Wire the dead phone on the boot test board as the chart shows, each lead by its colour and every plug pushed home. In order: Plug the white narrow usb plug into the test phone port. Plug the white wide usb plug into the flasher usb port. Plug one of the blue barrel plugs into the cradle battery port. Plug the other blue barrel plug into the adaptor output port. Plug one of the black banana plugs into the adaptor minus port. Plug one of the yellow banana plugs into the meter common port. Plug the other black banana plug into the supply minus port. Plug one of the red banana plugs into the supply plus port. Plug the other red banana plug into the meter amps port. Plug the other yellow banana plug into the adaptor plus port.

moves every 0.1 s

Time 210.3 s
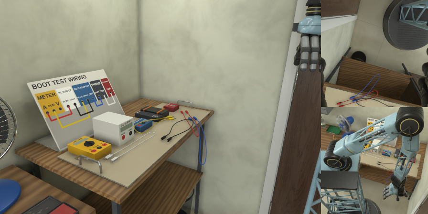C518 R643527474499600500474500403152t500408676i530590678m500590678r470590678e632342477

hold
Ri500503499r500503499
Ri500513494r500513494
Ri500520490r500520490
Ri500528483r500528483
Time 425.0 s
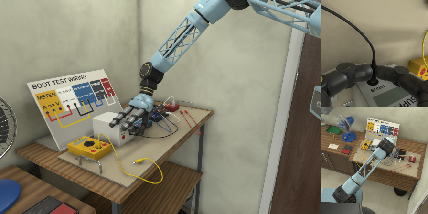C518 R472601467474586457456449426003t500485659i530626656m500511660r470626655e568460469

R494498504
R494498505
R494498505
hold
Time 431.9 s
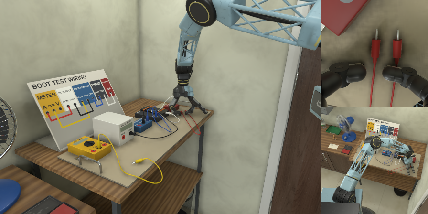C518 R532609548502600503599497517022t500476658i530625657m500522660r470625656e539475450

R498500513e503509508
R498500511e503509509
R498500508e503506507
R499502505m500500501e502504504
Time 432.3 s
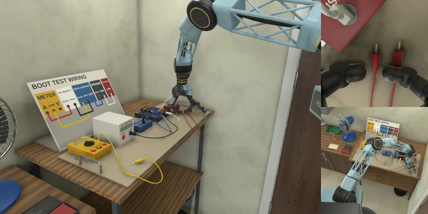C518 R531610552503600502599497517022t500476658i530625657m500521659r470625656e541478453

R500501503e501502502
Re500502501
hold
Rm500501501
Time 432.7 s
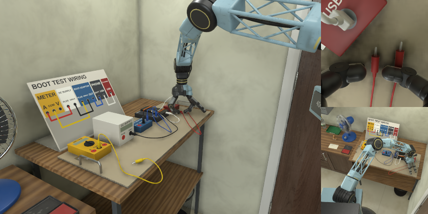C518 R531610553503600503599497517021t500476658i530625657m500521660r470625656e541479453

hold
R501501499500507501500
R501502499500514501500
R501502499500514500500m500501501
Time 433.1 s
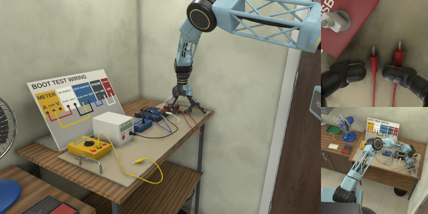C518 R531610553502600503600498506022t500476658i530625657m500521660r470625656e540479453

R500501500500510500500
R500501500500506500500
hold
Rm500500499
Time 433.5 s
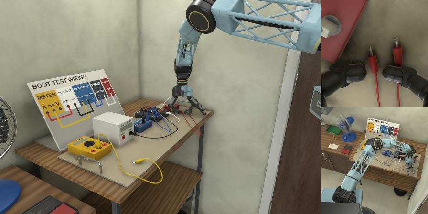C518 R531610553503600502600498496022t500476658i530625657m500522661r470625656e540480452

hold
Rt500501500m500498499
R501500500t500505500m500495500
R501499500
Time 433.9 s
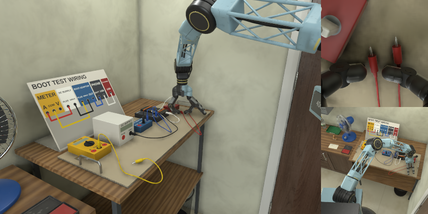C518 R531610553502600502600498496019t500477658i530625657m500520660r470625656e540480452

R501499500m500495500
Rt500503500m500495500
Rt500503500m500495500
Rt500503500m500495500
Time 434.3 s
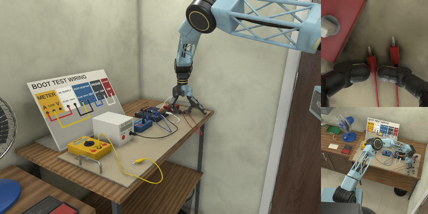C518 R532610553503600502600497496009t500482658i530625657m500514660r470625656e540480452

Rt500504500m500495500
Rt500501499m500497498r500499501
Rt500504497i500495505m500492495r500494505
R500500500t500503497i500493506m500493496r500493506
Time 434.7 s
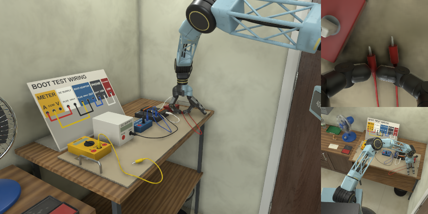C518 R532610553503600502600497496005t500483658i530624658m500512660r470624658e540480452

R500497500t500505498i500493506m500493497r500493506
R500493500t500505498r500493505
R500490500i500496503r500494504
R500488500m500493497
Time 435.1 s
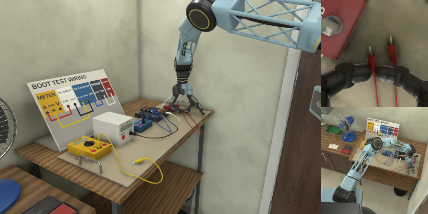C518 R532607553503600502600497496004t500483658i530617664m500511660r470614665e540478452

R500486500
R500485499i500498502m500492496r500499501
R500490499
R500497500499500500500
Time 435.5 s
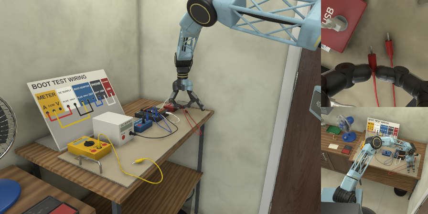C518 R532602553503600503600498496004t500484658i530615665m500511660r470613666e540474451

Ri500503498
R501500500t500506497m500491495r500499501
hold
R500495495500499500500t500507497i500501499m500490495r500498501
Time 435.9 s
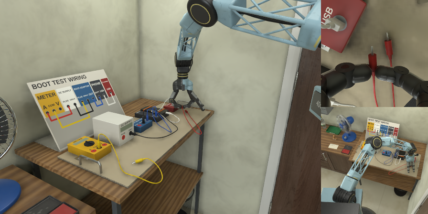C518 R532602553503600502600498496004t500484658i530616665m500511660r470612667e540474451

R500487486500497499500t500507496m500489494r500498501
R498479474500493498500
R495476462500489498500t500508496i500501499m500487493r500498501e488469466
R491478454500485497500
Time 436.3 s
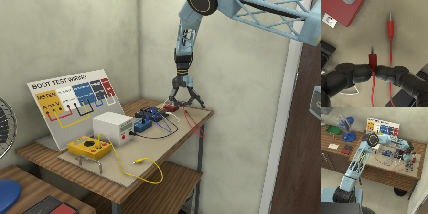C518 R531594542504600502600496507003t500484658i530613667m500511660r470610668e537464442

R488481449500482495500t500509495m500486492r500497502
R485484446501481494500i500502498m500485491r500497502
R481488444501481494500
R478492445501482493500t500510494i500503498m500483490r500497502
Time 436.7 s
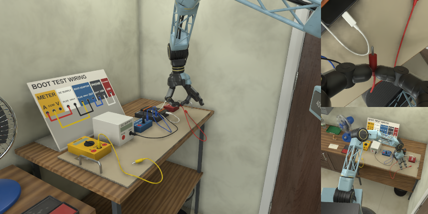C518 R524587519510599506594489534003t500484658i530609669m500511660r470606670e532451421

R475496446502483492500
R473499447503484492500t500511494i500503497m500482489r500497502
R472500447504484493500e483501441
R472500447505485493500i500498501r500495502e486502439
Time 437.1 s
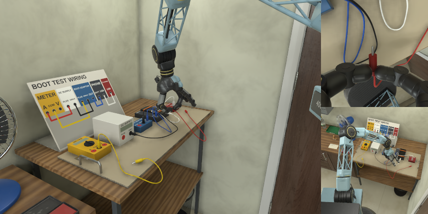C518 R513586496517597515580477555003t500484658i530611668m500511660r470604672e526448397

R471501447505485493500t500508496i500492505m500487493r500494503e489503440
R471503448505485493500t500507496m500488493r500494503e491507442
R469506450505486494500i500492505r500495502e492512443
R468510452505488494500i500494503
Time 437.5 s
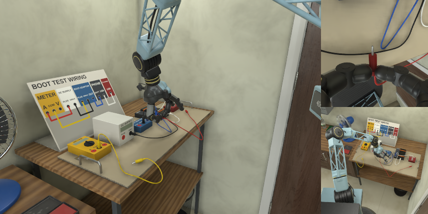C518 R500588474522594527564466569003t500484658i530604672m500511660r470597675e522450372

R467513456505489495500i500495502r500498501
R468516461505490496500
R469516467504492497500i500496502
R471516474504493497500i500496502
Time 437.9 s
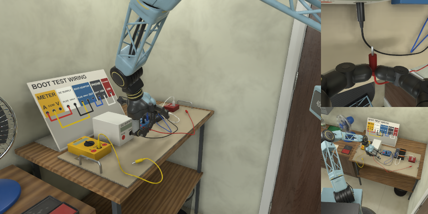C518 R488593458523590536551457574003t500484658i530599674m500511660r470595676e519460353

R474516482503495498500
R478516489502497499500
R482513495501498500500
R488510498
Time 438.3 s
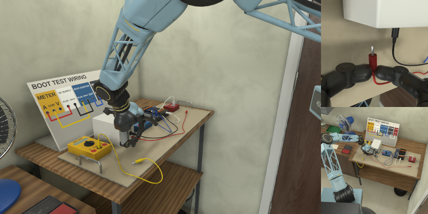C518 R476601451523588541545453576003t500484658i530595676m500511660r470595676e516470347

hold
hold
hold
hold
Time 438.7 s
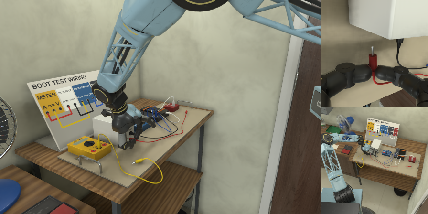C518 R475602451523588541545453576003t500484658i530595676m500511660r470595676e516471348

hold
hold
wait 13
Ri500514492r500514492
hold
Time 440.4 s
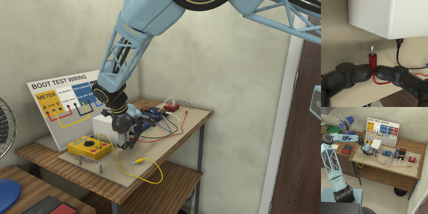C518 R475602451523588541545453576003t500484658i530601673m500511660r470601673e516471348

Ri500514492r500514492
Ri500513491r500513491
Ri500513491r500513491
Ri500512491r500511491
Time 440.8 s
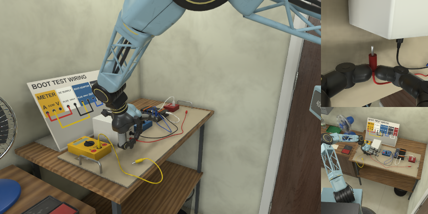C518 R475602451523588541545453576003t500484658i530618662m500511660r470618662e516471348

Ri500509493r500508494
Ri500506494r500506496
hold
hold
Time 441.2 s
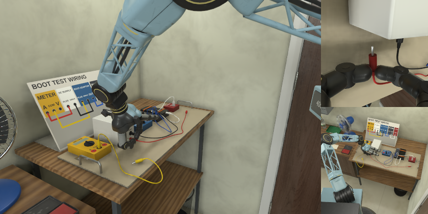C518 R475602451523588541545453576003t500484658i530625656m500511660r470624657e516471348

R497501503498503500500
R494502506496506501500
R492503508496507501500
R493502506497505501500
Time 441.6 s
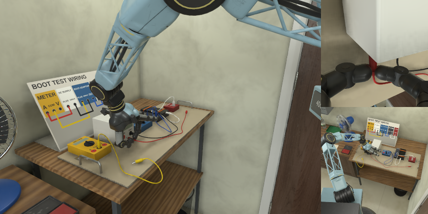C518 R473603453525590535551457574003t500484658i530626655m500511660r470623659e514472353

R494501503498503500500
R496501503499502500500
hold
hold
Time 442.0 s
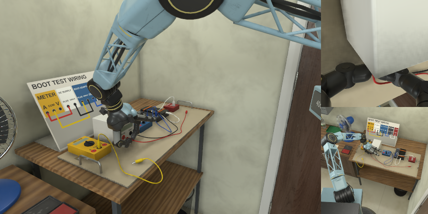C518 R471603454526591533553458573003t500484658i530626655m500511660r470623659e513474356

R500499500
hold
hold
R499500501
R498500502500500501500
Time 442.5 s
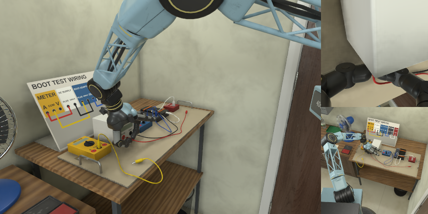C518 R471603454526591533553458574003t500484658i530626655m500511660r470623659e513474357

R497501502
R497500502
hold
R498500502
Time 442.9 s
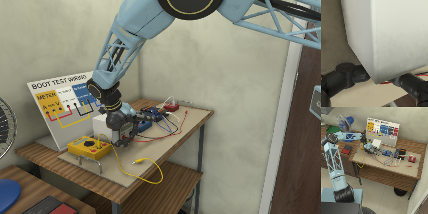C518 R470603455525591533553458574003t500484658i530626655m500511660r470623659e513474357

R498500502
R497500502
hold
hold
hold
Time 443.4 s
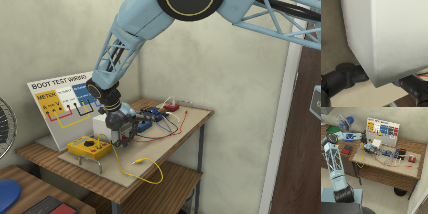C518 R469603455525591533553458574003t500484658i530626655m500511660r470623659e513475358

R498499502
R496499502500501500500
R495499503
R495499503
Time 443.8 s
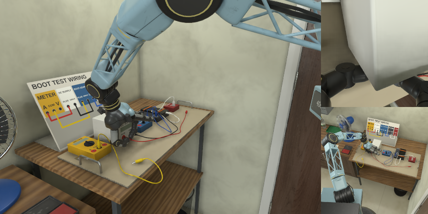C518 R468603456526591533554458573003t500484658i530626655m500511660r470623659e513475359

R495499503
R495499504
R494499504
R494499504
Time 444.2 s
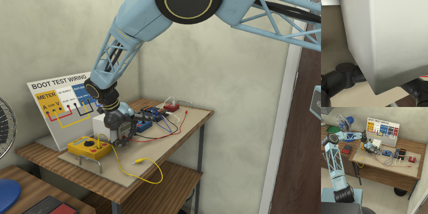C518 R468603456526591533554458573003t500484658i530626655m500511660r470623659e512476359

R494499504
R494499504i500499502r500505496
R494499504
R494499504i500500501r500503497
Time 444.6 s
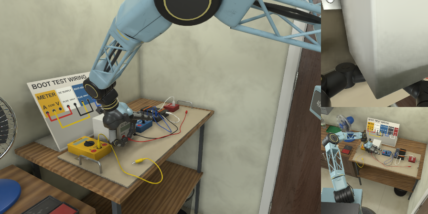C518 R467603457526591533554458573003t500484658i530626655m500511661r470625656e512477360

R495499504r500501499
Ri500501499
R496499503i500504495
hold
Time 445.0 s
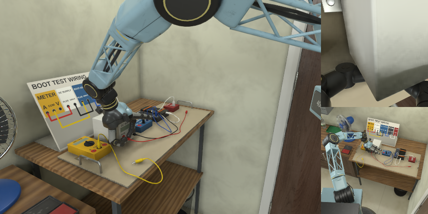C518 R466603457526591533554458573003t500484658i530626656m500511661r470627655e512477360

hold
R497499503
Rt500501500i500497503m500501499r500498502
R498500502t500498500m500506499
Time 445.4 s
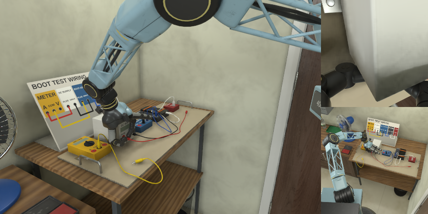C518 R466603457526591533554458573004t500484658i530626656m500511661r470626655e512477360

R500500500t500496500i500497503m500509499
Rt500495499m500508499
Ri500498501m500503500
Rt500498500
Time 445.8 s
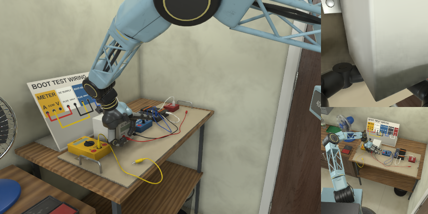C518 R466603457525591533554458573015t500480658i530624658m500519660r470625657e512477360

Rt500500501i500501498m500498500
R505500498500500501500i500503497
R510500495500500502500t500501500i500503498
R512500494501501504500
